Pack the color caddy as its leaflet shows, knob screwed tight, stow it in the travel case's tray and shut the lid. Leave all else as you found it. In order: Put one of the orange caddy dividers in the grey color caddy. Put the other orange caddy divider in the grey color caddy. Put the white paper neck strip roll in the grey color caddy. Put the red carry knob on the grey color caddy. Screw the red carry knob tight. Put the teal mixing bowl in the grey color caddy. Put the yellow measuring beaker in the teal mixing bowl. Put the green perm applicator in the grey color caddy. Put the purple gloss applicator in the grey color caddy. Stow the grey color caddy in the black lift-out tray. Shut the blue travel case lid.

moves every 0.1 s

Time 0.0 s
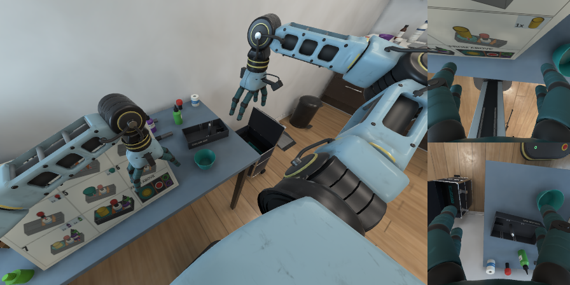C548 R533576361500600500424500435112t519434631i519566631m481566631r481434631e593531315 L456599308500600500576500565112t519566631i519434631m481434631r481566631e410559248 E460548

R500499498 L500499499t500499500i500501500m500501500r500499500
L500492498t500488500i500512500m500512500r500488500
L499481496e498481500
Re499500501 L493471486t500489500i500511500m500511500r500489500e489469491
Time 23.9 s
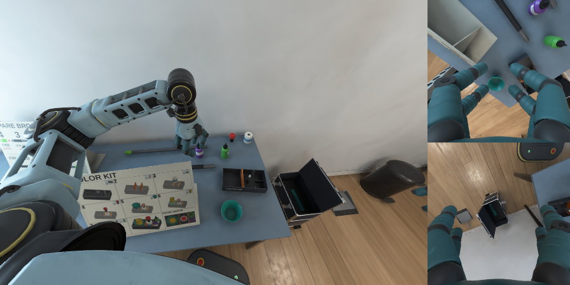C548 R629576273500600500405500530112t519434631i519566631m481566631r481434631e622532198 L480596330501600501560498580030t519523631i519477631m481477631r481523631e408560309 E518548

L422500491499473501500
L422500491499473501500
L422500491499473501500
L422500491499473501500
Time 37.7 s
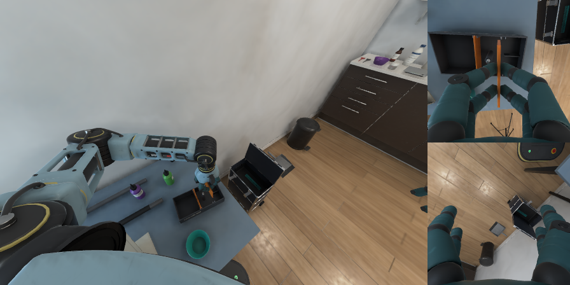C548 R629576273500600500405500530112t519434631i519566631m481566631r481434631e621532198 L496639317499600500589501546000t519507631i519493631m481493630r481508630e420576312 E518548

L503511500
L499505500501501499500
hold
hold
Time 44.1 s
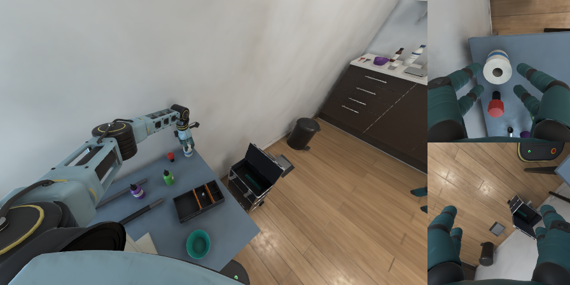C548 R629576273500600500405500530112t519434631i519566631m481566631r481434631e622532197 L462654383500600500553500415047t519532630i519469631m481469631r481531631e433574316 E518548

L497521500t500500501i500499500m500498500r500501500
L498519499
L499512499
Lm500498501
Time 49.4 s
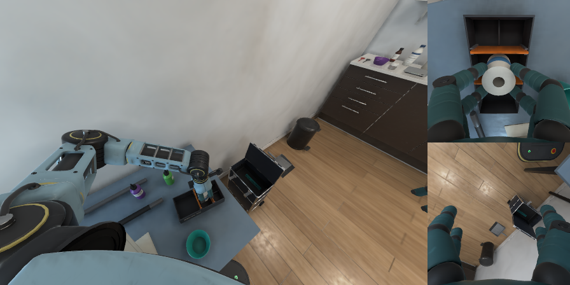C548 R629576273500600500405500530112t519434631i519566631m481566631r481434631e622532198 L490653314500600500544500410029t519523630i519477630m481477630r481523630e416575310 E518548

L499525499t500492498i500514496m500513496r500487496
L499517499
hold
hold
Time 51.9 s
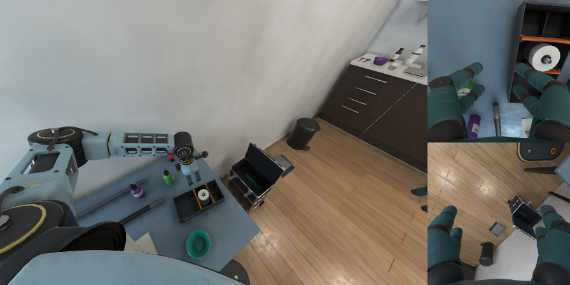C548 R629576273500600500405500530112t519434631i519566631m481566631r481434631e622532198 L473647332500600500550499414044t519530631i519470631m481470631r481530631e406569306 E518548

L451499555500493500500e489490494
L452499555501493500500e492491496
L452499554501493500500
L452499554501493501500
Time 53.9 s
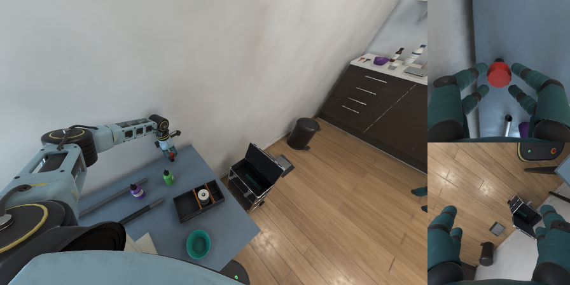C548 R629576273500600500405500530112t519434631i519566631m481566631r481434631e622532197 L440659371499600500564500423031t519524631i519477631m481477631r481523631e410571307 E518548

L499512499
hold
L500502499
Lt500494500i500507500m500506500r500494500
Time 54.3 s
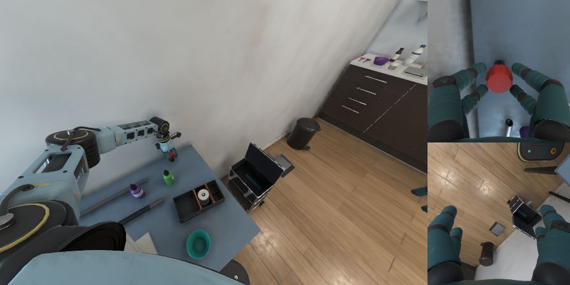C548 R629576273500600500405500530112t519434631i519566631m481566631r481434631e622532198 L440661371499600500564501423034t519525631i519475631m481475631r481525631e411573308 E518548

Lt500488500i500513500m500512500r500488500
Lt500488500m500512500r500488500
Lt500498500i500504499m500504499r500496499
Lt500496497i500509495m500508496r500492496
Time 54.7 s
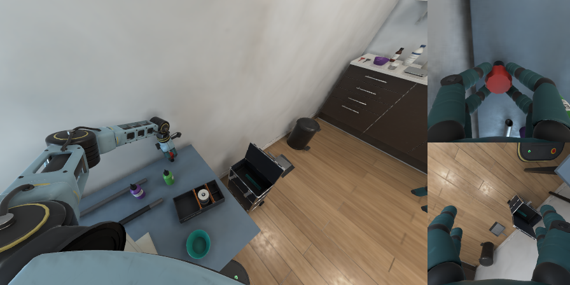C548 R629576273500600500405500530112t519434631i519566631m481566631r481434631e622532198 L440661371499600500564501423018t519517632i519483632m481483632r481517632e411573308 E518548

Lt500492496i500516492m500515493r500485493
Lt500490495i500517492m500517492r500483492
Lm500515493r500484493
Li500514494m500514494
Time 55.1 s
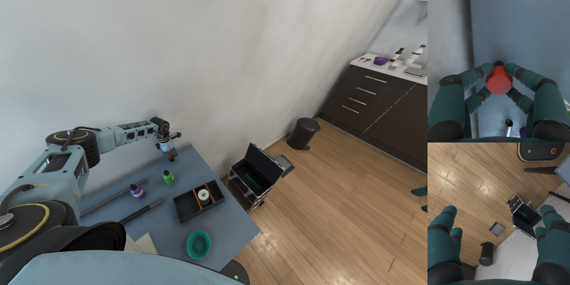C548 R629576273500600500405500530112t519434631i519566631m481566631r481434631e622532197 L440662371499600500564501423015t519516629i519485630m481485630r481516630e411573308 E518548

Lt499492497r500485494
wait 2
L499487499500498500500
L500474499500494500500
L501455498500486499500
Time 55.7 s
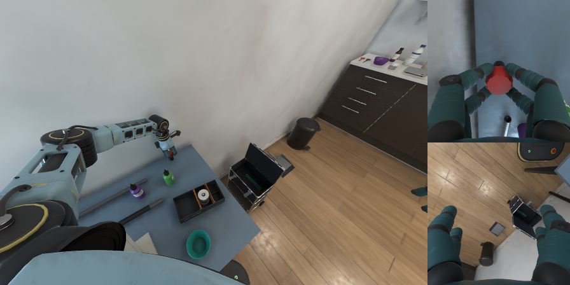C548 R629576273500600500405500530112t519434631i519566631m481566631r481434631e622532197 L440657371499600501566501425015t519516629i519485630m481485630r481516630e410571307 E518548

L503445494500478499500t500491497i500515494m500515494r500484493
L509447486500469499500t500489496i500518492m500518492r500482492
L517457478499463499500t500488495i500520491m500520491r500479490
L525473469499459500500t499487495i500521490m500521490r500478490
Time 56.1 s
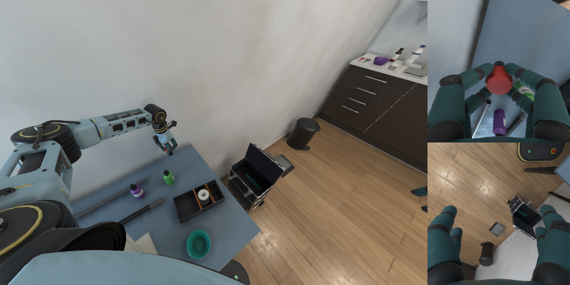C548 R629576273500600500405500530112t519434631i519566631m481566631r481434631e622532198 L443642367500600501587500450014t519515629i519485630m481485630r481515630e404565305 E518548

L530485464499457500500i500522490e492492495
L533493461499456500500m500521490
L534496459499456499500
L534497458499456499500
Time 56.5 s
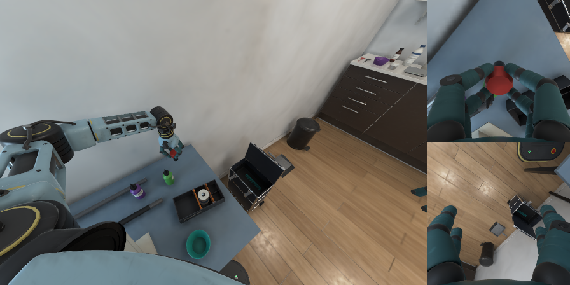C548 R629576273500600500405500530112t519434631i519566631m481566631r481434631e622532198 L454639355500600501600500495013t519515629i519486630m481485630r481515630e401563303 E518548

L534498458499457499500
L534498458499457499500
L534498458499457499500
L534497459499457500500
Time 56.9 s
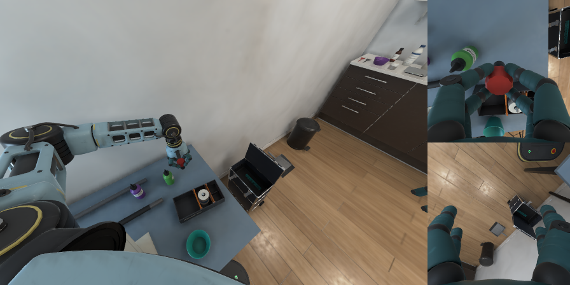C548 R629576273500600500405500530112t519434631i519566631m481566631r481434631e622532198 L464638342500600501591499541013t519515629i519486630m481485630r481515630e401564302 E518548

L534497459499457500500
L534498459499456500500
L534498459499456499500
L534498459500456499500e516508510
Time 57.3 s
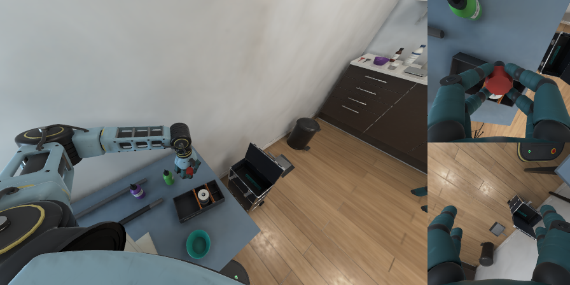C548 R629576273500600500405500530112t519434631i519566631m481566631r481434631e622532198 L475638330500600501562500578013t519515629i519486630m481485630r481515630e404567304 E518548

L534497459499457499500
L533497461500458500500
L530499463499461500500
L524504471500469500500
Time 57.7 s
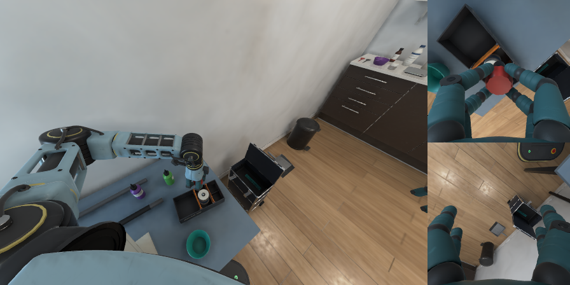C548 R629576273500600500405500530112t519434631i519566631m481566631r481434631e622532198 L486638318500600501522499598013t519515629i519486630m481485630r481515630e410570308 E518548

L516509478499478499500
L508509488500487499500
L503506493
hold
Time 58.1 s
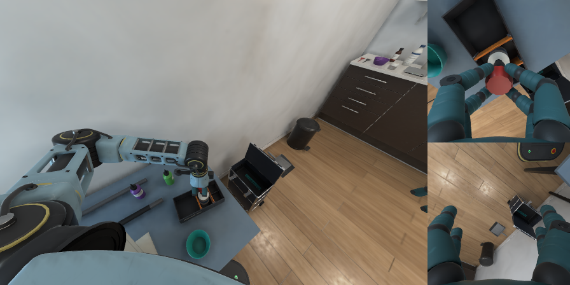C548 R629576273500600500405500530112t519434631i519566631m481566631r481434631e622532198 L489640314500600501507499600013t519515629i519486630m481485630r481515630e413574309 E518548

hold
hold
hold
L500505500
L501510500
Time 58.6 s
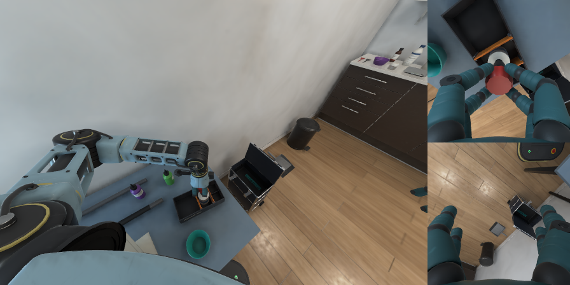C548 R629576273500600500405500530112t519434631i519566631m481566631r481434631e622532198 L489641314500600501507499600013t519515629i519486630m481485630r481515630e413574309 E518548

L501513499
L500512499
hold
L499504499500500500500
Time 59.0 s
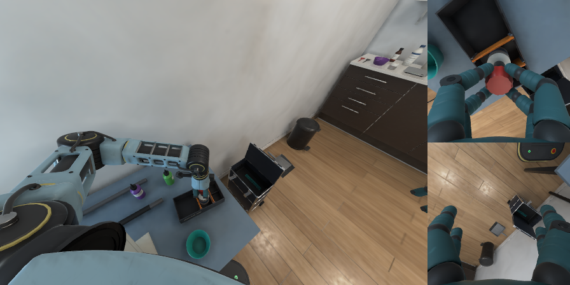C548 R629576273500600500405500530112t519434631i519566631m481566631r481434631e622532198 L490644314500600500507500600013t519515629i519486630m481485630r481515630e414575309 E518548

hold
hold
hold
hold
Lt500482492i500528484m500528484r500471484
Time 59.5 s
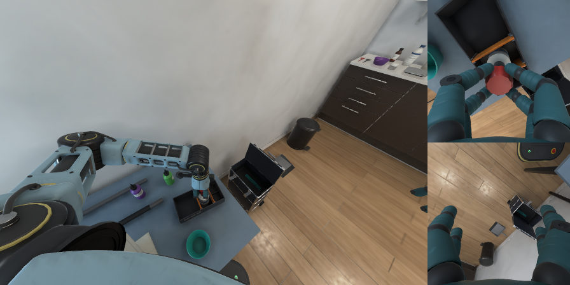C548 R629576273500600500405500530112t519434631i519566631m481566631r481434631e622532198 L490645314500600500507500600013t519515629i519486630m481485630r481515630e415576309 E518548

L499501499t500473484i500540470m500540470r500460470
L499503499500507500500i500540469m500540470r500459469
L499504499500527500500t499477487i500537474m500536475r500463474
L499504499500548500500t498482491i500531481m500530482r500468481
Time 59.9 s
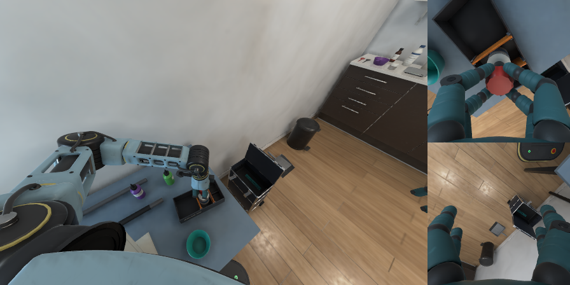C548 R629576273500600500405500530112t519434631i519566631m481566631r481434631e622532198 L490645314501600500521500598010t520513628i519487629m481487629r481515629e415576309 E518548

L499504499500564500500t498479489i500534477m500533478r500465477
L500503499500571500500t498476487i500538473m500537474r500461473
L500502499501574500500t499474485i500540470m500539471r500459470
L500502499501574500500
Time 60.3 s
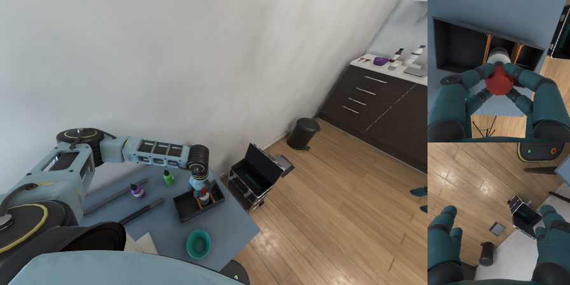C548 R629576273500600500405500530112t519434631i519566631m481566631r481434631e622532198 L490645314501600500576500565010t520513628i519487629m481487629r481514629e415573310 E518548

L500502499501575500500r500460470
L500502499501575500500
L500502499500575500500
L500502499501575500500
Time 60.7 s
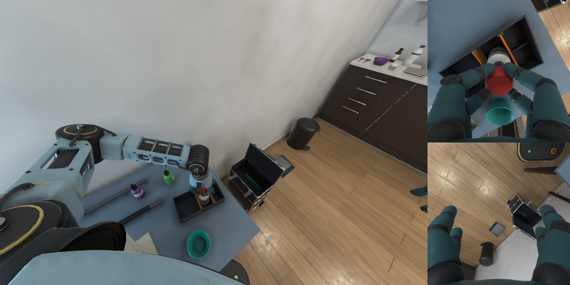C548 R629576273500600500405500530112t519434631i519566631m481566631r481434631e622532198 L490645314500600500598500480010t520513628i519487629m481487629r481514629e416571311 E518548

L500501498501575500500
L500502498501575500500
L500502498500575500500
L500502498500575500500
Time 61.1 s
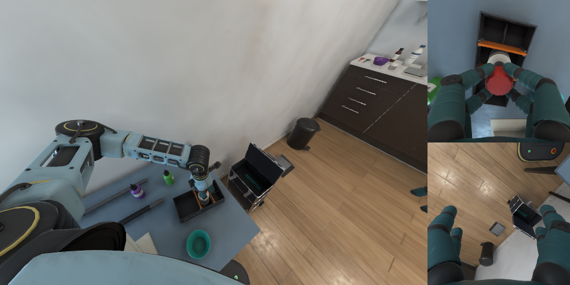C548 R629576273500600500405500530112t519434631i519566631m481566631r481434631e622532198 L490645314500600500554500416010t520513628i519487629m481487629r481514629e416569312 E518548

L500501498500575500500
L500502498500575500500
L500502498500575500500
L500502498500575500500
